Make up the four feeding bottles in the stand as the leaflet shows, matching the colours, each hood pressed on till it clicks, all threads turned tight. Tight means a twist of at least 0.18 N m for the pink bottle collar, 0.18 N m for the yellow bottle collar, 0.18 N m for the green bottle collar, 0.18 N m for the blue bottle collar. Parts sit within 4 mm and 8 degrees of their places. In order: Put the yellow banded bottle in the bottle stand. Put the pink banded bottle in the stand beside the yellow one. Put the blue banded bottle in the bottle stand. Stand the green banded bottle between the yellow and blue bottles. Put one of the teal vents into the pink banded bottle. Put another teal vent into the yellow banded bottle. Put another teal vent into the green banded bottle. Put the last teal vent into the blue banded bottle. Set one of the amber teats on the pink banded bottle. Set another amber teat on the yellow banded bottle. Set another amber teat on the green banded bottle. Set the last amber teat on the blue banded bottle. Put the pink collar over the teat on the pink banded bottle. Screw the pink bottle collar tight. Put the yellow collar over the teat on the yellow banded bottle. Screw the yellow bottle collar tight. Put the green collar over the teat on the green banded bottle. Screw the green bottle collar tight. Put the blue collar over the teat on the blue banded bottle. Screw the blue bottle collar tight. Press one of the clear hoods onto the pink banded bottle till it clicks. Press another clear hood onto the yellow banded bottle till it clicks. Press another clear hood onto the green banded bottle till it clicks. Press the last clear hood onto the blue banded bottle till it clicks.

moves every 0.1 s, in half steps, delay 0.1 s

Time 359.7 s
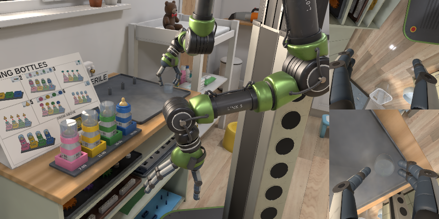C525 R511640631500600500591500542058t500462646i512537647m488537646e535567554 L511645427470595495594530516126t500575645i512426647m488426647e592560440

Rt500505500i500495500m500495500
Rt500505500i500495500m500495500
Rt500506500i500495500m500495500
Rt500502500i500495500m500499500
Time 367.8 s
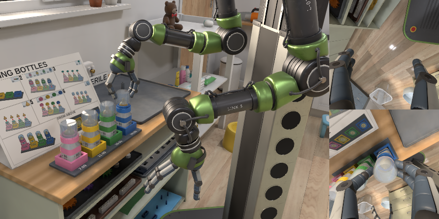C525 R466612519499600500583501555043t500471645i512530646m488531646e564563550 L511645427470595495594530516126t500575645i512426647m488426647e592560440

hold
R502490500
R502480500
R502466500
R502462502502500498500
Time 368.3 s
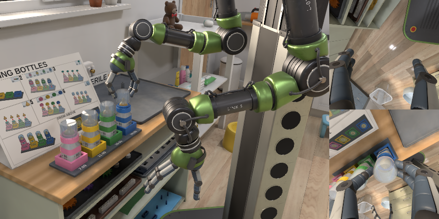C525 R466610519499600499583501555043t500471645i512530646m488531646e564563550 L511646427470595495594530516126t500575645i512426647m488426647e592560440

R500470502
R500484502
hold
hold
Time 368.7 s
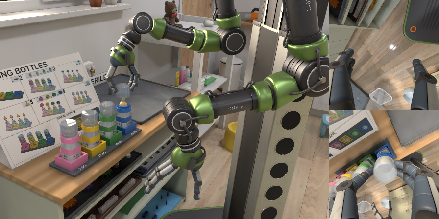C525 R466605519500600500583500555043t500471645i512530646m488531646e563564550 L511646427470595495594530516126t500575645i512426647m488426647e592560440

hold
R502514498
R504530497498500500500
R504542497
R502542500
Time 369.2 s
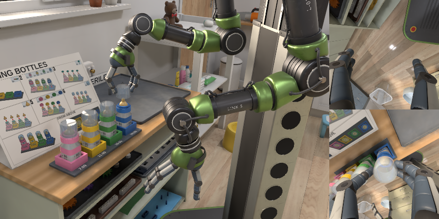C525 R466607519500600500583500555043t500471645i512530646m488531646e563564550 L511646427470595495594530516126t500575645i512426647m488426647e592560440

R502532500
R502522500t500526491
R500516500
R500514500
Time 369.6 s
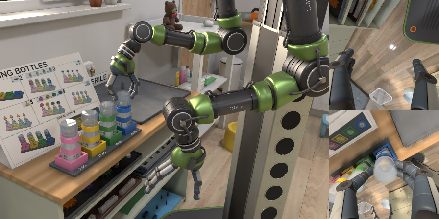C525 R466613519500600499583500555043t500471645i512530646m488531646e564563550 L511646427470595495594530516126t500575645i512426647m488426647e592560440

R502514500
R502514500
R502518500
R502524500
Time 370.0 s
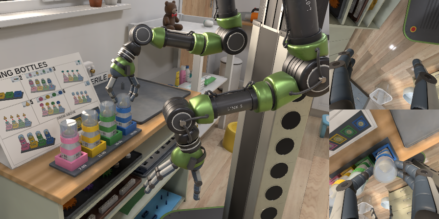C525 R466616519500600499583500555042t500471645i512530646m488531646e564563550 L511645427470595495594530516126t500575645i512426647m488426647e592560440

hold
Rt500527490i500478494m500478494
R502520502
hold
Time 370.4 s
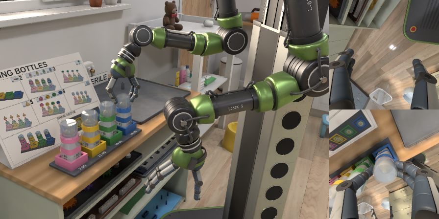C525 R466616519500600500583501555042t500471644i512530646m488531645e564563550 L512646427470595495594531516126t500575645i512426647m488426647e592560440

hold
R502520502500500500500
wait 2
R502498500
R502480500
R500476500
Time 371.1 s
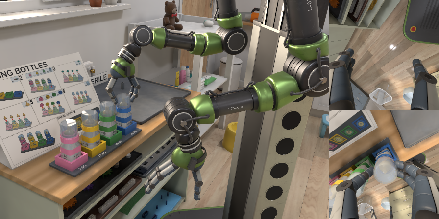C525 R466616519500600500583500555042t500471644i512530646m488531646e564563550 L512646427470595495594530516126t500575645i512426647m488426647e592560440

R500478500
hold
hold
hold
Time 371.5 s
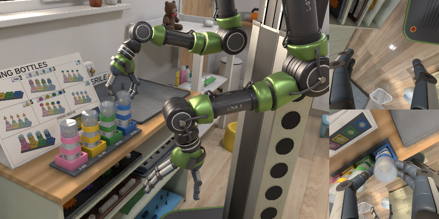C525 R466613519500600500583500555042t500471644i512530646m488531646e564563550 L511645427470595495594530516126t500575645i512426647m488426647e592560440

hold
R500508500
R500516500
R500518500
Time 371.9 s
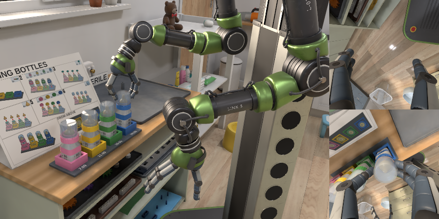C525 R466613519500600500583500555042t500471644i512530646m488531646e564563550 L511645427470595495594530516126t500575645i512426647m488426647e592560440

R500516500t500520494i500483496m500483496
Rt500507498i500494499m500494499
Rt500499500i500501500m500501500
Rt500498500i500502500m500502500
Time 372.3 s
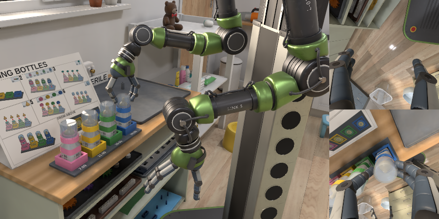C525 R466616519500600500583500555045t500470644i512531646m488532646e564563550 L511645427470595495594530516126t500575645i512426647m488426647e592560440

Ri500502500m500502500
hold
R502496500t500499500i500502500m500502500
R502472500t500498500
R502444500t500495500i500504500m500504500
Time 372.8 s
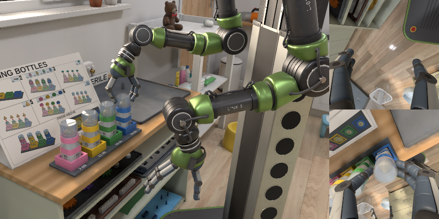C525 R466615519500600500583500555049t500468644i512534646m488535646e564563550 L511646427470595495594530516126t500575645i512426647m488426647e592560440

R502424502t500486501i500512501m500512501
R506418503t500480501i500519501m500519501
R519418507t500483501m500515501
R532422510m500509500
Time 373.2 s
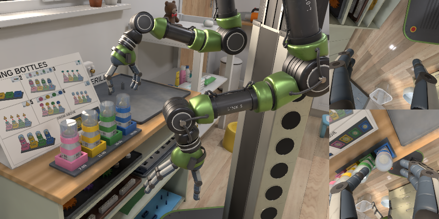C525 R467603519499600499583501555077t500453646i512547647m488548647e564563550 L511646427470595495594530516126t500575645i512426647m488426647e592560440

R540432515i500504499
R540442515t500498500
R534456511
R525470509
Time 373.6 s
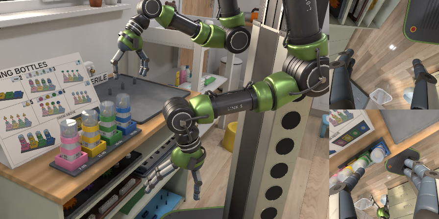C525 R474590522499600499583501555090t500446646i512553647m488553647e568562551 L511646427470595495594530516126t500575645i512426647m488426647e592560440

R515484504
hold
hold
hold
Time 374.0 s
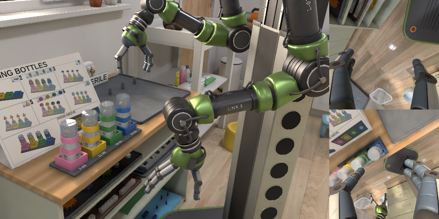C525 R476588522500600499583501555090t500446646i512553646m488553647e570561551 L511646427470595495594530516126t500575645i512426647m488426647e592560440

hold
hold
hold
hold
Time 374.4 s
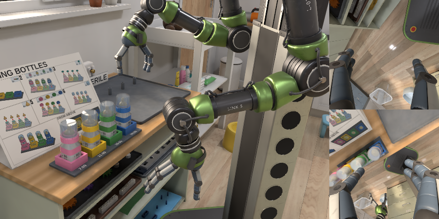C525 R476588522500600500583501555090t500446646i512553646m488553647e570561551 L511646427470595495594530516126t500575645i512426647m488426647e592560440

hold
hold
hold
hold
